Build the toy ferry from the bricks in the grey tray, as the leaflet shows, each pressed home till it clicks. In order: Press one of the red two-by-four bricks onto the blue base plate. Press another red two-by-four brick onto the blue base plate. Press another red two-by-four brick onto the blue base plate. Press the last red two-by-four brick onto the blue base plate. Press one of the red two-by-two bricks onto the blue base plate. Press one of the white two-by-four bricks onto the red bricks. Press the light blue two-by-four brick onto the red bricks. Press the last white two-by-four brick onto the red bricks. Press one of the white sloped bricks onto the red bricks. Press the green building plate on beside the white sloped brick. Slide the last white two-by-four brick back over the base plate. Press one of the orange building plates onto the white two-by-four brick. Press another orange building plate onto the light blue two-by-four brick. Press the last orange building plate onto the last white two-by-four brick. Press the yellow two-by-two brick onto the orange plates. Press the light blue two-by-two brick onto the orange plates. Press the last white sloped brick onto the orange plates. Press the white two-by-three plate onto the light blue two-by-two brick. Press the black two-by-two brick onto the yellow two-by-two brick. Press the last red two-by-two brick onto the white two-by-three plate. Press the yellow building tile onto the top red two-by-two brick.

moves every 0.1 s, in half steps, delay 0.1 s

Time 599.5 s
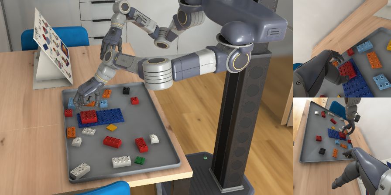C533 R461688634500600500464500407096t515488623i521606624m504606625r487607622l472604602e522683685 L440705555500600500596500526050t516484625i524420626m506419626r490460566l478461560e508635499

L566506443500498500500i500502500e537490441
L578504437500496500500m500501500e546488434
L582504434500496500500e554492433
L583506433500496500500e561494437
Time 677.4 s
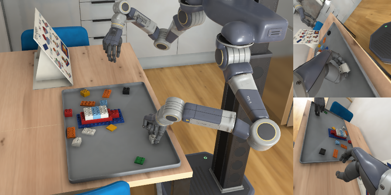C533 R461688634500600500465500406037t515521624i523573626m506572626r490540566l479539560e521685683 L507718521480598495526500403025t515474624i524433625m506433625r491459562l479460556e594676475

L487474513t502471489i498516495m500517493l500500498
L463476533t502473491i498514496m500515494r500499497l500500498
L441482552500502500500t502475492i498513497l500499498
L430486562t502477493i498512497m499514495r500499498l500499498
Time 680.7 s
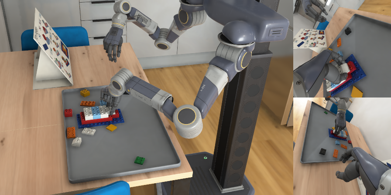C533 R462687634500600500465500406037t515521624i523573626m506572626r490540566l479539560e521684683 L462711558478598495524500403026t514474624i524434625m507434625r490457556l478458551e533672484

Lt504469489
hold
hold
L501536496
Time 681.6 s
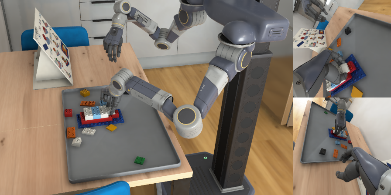C533 R462687634500600500465500406037t515521624i523573626m506572626r490540566l479539560e521685683 L462712558478597494524500403025t514474623i524434625m507434625r490457556l478458551e533672484

hold
L501520496t502484496i499508498m499509497e503502499
L501504496t500501500i500501500m500501500
L501500498t500502500i500499500m500499500
L502498497t500502500i500497500m500497500
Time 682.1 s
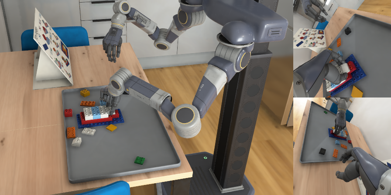C533 R461688634500600500465500406037t515521624i523573626m506572626r490540566l479539560e521685683 L462711558480598494523499403028t514476624i524433625m506433625r490457556l478458551e532671484

L504484498t500502500i500496500m500495500
L503470499t500504500i500495500m500493500r500501502l500501501
L504468501r500504504l500500503
L503474499t501502501m500497500r500501505l500501503
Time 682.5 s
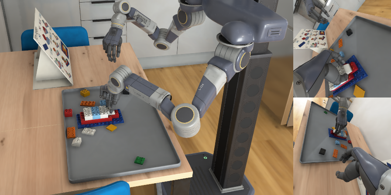C533 R461688634500600500465500406037t515521624i523573626m506572626r490540566l479539560e521684683 L462707558480598495523500403036t514479624i524428625m507427625r490457556l478459552e532669484

L501484498i500499500r500501503l501502506
Lr500500506
hold
Lr500501505l500500502
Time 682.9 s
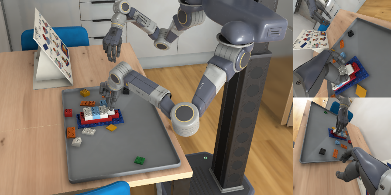C533 R461688634500600500465500406037t515521624i523573626m506572626r490540566l479539560e521684683 L462705558480598495523500403039t515480625i524427625m507426625r490459563l479461558e531668483

Lt500495500i500504500m500505500l500500502
L500500500502500494500t500487500i500512500m500512500r500500501
L497500498502498489500m500512500
L494500498503498488500t500488500i500512500m500513500
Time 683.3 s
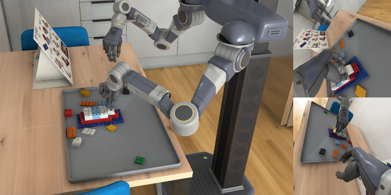C533 R461688634500600500465500406037t515521624i523573626m506572626r490540566l479539560e521684683 L462705558483598496523500403025t515473625i524433626m507433626r490460566l478461560e530668483

L495500497503500488500t500496499i499502499m500503499l501500500
L495498497503500488500t501484495i499508498m499508497r500500498l501500498
L495498497503500488500t500498499i500501499m500502499r499500500l501500500
L494500498503500488500t501488496i499507498m499508498r500500499l500500499
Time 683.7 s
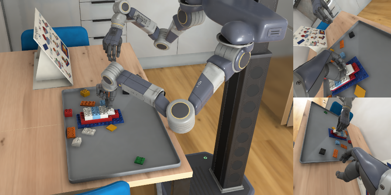C533 R461688634500600500465500406037t515521624i523573626m506572626r490540566l479539560e521684683 L460705557493600498524500403003t515460622i523442624m506442624r490460565l479461559e527667485

L497502498503498488500t499505502i500499501m500500501r500500501l500500501
L498510499501498491500t500497499i500501500m500501499r501500500l500500499e491496506
L501522498499500497500t501488495i499506498m500505497r500500498l500500498e498502503
L503526499t500502501i500499501m500499501r500500501l500500501e503508502
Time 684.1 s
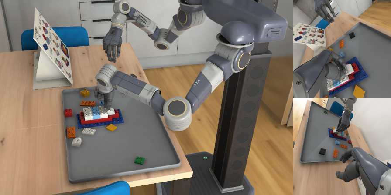C533 R461688634500600500465500406037t515521624i523573626m506572626r490540566l479539560e521685683 L459706557500600500525500403000t515458622i523444624m506445623r490460566l479461559e525666487

L503526499t501497499i500502499m500502500r500500499l500500499
L502524497t500499500i499500500m500499502r500500497l501499497
Lt501495498i500502499m500500501r500500497l501499497
Lr500500497l501499497
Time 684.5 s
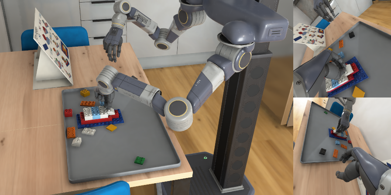C533 R462687634500600500465500406037t515521624i523573626m506572626r490540566l479539560e521684683 L460708558499600501524501403000t516456621i523446623m506450621r490460563l479460557e525666487

Lr500500497l500500498
L502522494t501494498l500500498
Lr500500497l500500498
Lr500499497l500499498
Ll500499498
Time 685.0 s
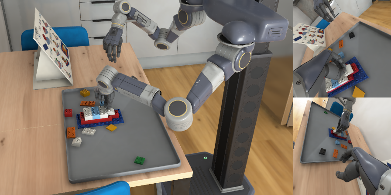C533 R462688634500600500465500406037t515521624i523573626m506572626r490540566l479539560e521685683 L460708558499600501524501403000t516456621i523447623m506450620r490460560l479460554e525666488

L502518494t501495498
L502502494t500499500i500499501m500497503r500500501l501501501
L502482494t500506502i500496502m500493504r500501502l501502503
L501470496t499511503i500494502m501491504r499500505l500501505
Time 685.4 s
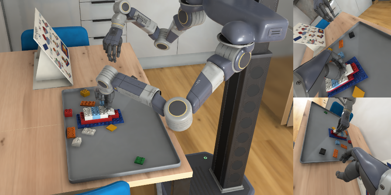C533 R461688634500600500465500406037t515521624i523573626m506572626r490540566l479539560e521685683 L460708558500600500524500403000t516455621i523446624m506449622r491459558l479459552e525666487

L503464499t499511503r500500505l500501504
L504470501
L504480501m500498500r500500502l500500502
L503490499t500501500r500500502l500500502
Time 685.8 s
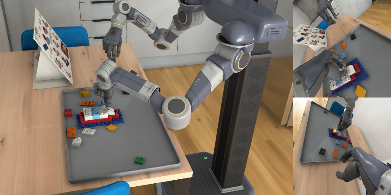C533 R461688634500600500465500406037t515521624i523573626m506572626r490540566l479539560e521685683 L459701557500600500525500403011t515466624i523440626m507440625r490460563l479461557e524664487

L501496498
Lr500500502l500500502
hold
Li500499500
Lt500505501i501493501m500503498
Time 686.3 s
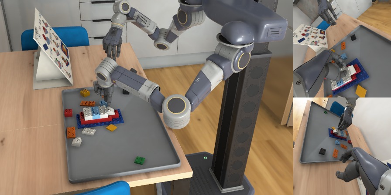C533 R461688634500600500465500406037t515521624i523573626m506572626r490540566l479539560e521685683 L459700557500600500524500403013t515467624i523440626m506439625r490460566l478461560e524663487

Lt500518503i499478503m499514485
Lt500534501i497465501m499520466
Lt500539498i493464497m499514456
Lt500529496i493475495
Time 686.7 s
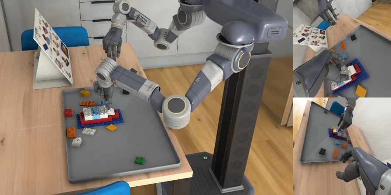C533 R461688634500600500465500406037t515521624i523573626m506572626r490540566l479539560e521685683 L459700557500600500524500403040t515490627i522412628m505457601r490460566l478461560e524663487

Lm501498482
Li497496498
hold
Lt500497501i499503501
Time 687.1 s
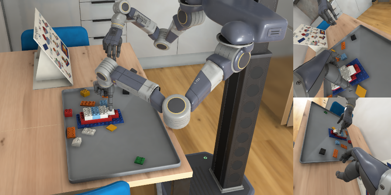C533 R461688634500600500465500406037t515521624i523573626m506572626r490540566l479539560e521685683 L459700557500600500524500403071t515512623i515395624m506457575r490460566l478461560e524663487

Lt500489501i500511502
Li500518497
Lt500488500i500514497
Lt500491496i500511489
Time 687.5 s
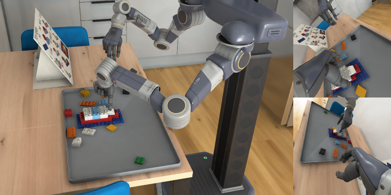C533 R461688634500600500465500406037t515521624i523573626m506572626r490540566l479539560e521685683 L459700557500600500524500403053t515501625i515410624m506457575r490460566l478461560e524663487

Lt500489490i501511485
Lt501488483i501511487
Lt501491486i501510493
Lt501489491i501508498
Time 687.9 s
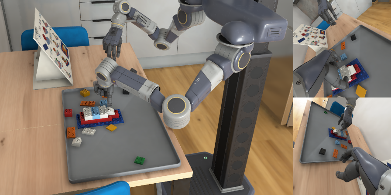C533 R461688634500600500465500406037t515521624i523573626m506572626r490540566l479539560e521685683 L459700557500600500524500403031t516487612i516424608m506457575r490460566l478461560e524663487

Lt501490497
Lt500498499m500500499
Lt500494498i501509497m500500497r500500498l501500498
Lt500499499i500501500m500499500r499500500l501500500
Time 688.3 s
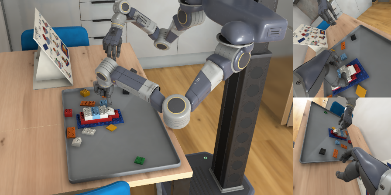C533 R461688634500600500465500406037t515521624i523573626m506572626r490540566l479539560e521685683 L459700557500600500524500403020t517479607i517431608m506457574r490460566l478461560e524663487

Lr500500501
Lt500499500r500500501l500500501
hold
Li500499500
hold
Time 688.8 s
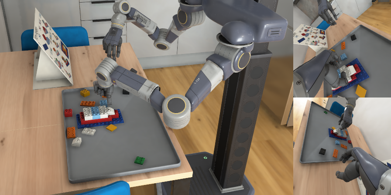C533 R461688634500600500465500406037t515521624i523573626m506572626r490540566l479539560e521685683 L459700557500600500524500403016t516475606i517432608m506456574r490460566l479461560e524663487

L502498497
L510502485
L518506466500504500500e522506481
L528514444500510500500e533508472
L537518426500516500500e544510467
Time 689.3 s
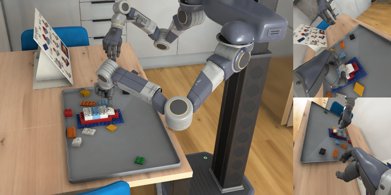C533 R461688634500600500465500406037t515521624i523573626m506572626r490540566l479539560e521685683 L461701554500600500523500403017t516475606i517431608m506456574r490460566l479461560e526664485

L544520416500522500500e549514470
L544522412500524500500e548512472
L544522409501524498500e544508474
L544522409501526498500e542504477
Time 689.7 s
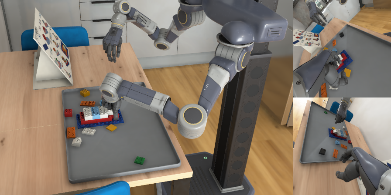C533 R461688634500600500465500406037t515521624i523573626m506572626r490540566l479539560e521685683 L470705536499600500508500400017t516475606i517431608m506456574r490460566l479461560e537666477

L544522409500526500500e537500481
L544522409498526499500e534498482
L545522410498526499500e528496483
L544522412498526499500e527492484
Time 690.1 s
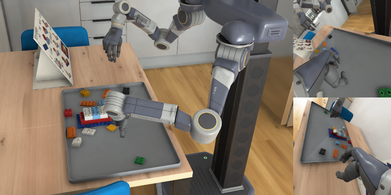C533 R461688634500600500465500406037t515521624i523573626m506572626r490540566l479539560e521685683 L480711515500600501489501401017t516475606i517431608m506456574r490460566l479461560e547667473

L542520415498522499500e523490487
L536518423500518500500e519492489
L529514442500510500500
L519508464498504499500
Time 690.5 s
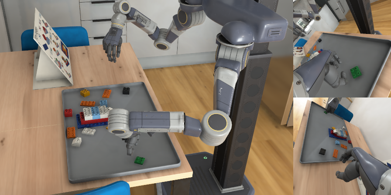C533 R461688634500600500465500406037t515521624i523573626m506572626r490540566l479539560e521685683 L489715497500600501472501404017t516475606i517431608m506456574r490460566l479461560e553666469

L509504482
hold
hold
hold
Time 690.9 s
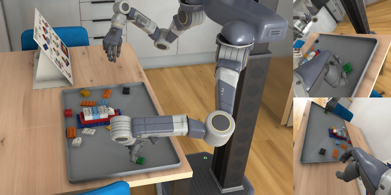C533 R461688634500600500465500406037t515521624i523573626m506572626r490540566l479539560e521685683 L491717491500600500470500405017t516475606i517431608m506456574r490460566l479461560e555666469

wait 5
L502498501
hold
hold
L501510503
L502522504
